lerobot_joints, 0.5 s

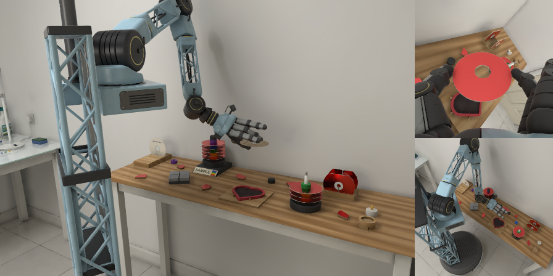R joints -46 64 -23 140 43 -54 92, 573 0 1015, 72 -44 -53, -18 -86 48, 116, tips 0 -73 176, 30 118 163, 0 66 178, -30 116 164. Torso joints 756. Camera -195 -1181 1403, 42 87 -25, 90 -44 -3
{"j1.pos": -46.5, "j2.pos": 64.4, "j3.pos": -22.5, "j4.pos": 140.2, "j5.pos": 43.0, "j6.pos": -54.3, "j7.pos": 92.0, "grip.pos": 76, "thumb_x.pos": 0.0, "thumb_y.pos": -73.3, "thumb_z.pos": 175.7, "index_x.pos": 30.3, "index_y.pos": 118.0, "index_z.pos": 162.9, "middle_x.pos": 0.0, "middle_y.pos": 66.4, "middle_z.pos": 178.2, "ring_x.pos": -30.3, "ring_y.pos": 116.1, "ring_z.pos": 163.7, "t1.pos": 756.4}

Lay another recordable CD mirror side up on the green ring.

{"j1.pos": -31.3, "j2.pos": 69.6, "j3.pos": -20.5, "j4.pos": 132.6, "j5.pos": 48.3, "j6.pos": -59.1, "j7.pos": 113.5, "grip.pos": 67, "thumb_x.pos": 0.0, "thumb_y.pos": -70.3, "thumb_z.pos": 176.6, "index_x.pos": 30.3, "index_y.pos": 119.9, "index_z.pos": 162.0, "middle_x.pos": 0.0, "middle_y.pos": 62.4, "middle_z.pos": 178.6, "ring_x.pos": -30.3, "ring_y.pos": 115.8, "ring_z.pos": 163.9, "t1.pos": 757.2}
